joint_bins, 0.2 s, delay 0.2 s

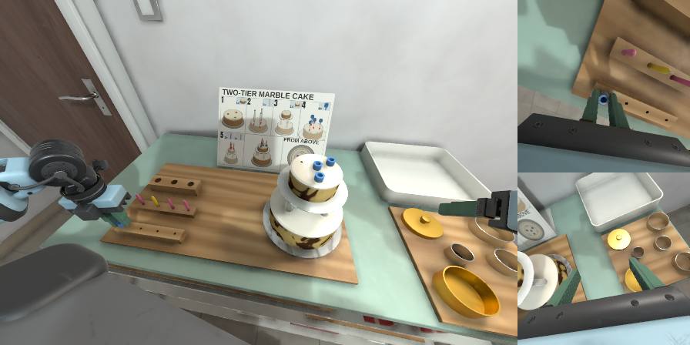R joints 100 58 -45 136 66 -103 64, 477 -265 226, 60 0 -80, -1 -100 -1, 88. L joints 139 103 -113 130 -96 89 -129, 316 465 58, 1 0 -100, 39 -92 0, 18. Torso joints 366. Base. Head 20 43. Camera 207 28 473, 69 25 -68, 34 -94 0

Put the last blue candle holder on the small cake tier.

128 128 128 128 128 128 128 204 149 114 135 129 148 148 143 28 128 128 128 128 128 128
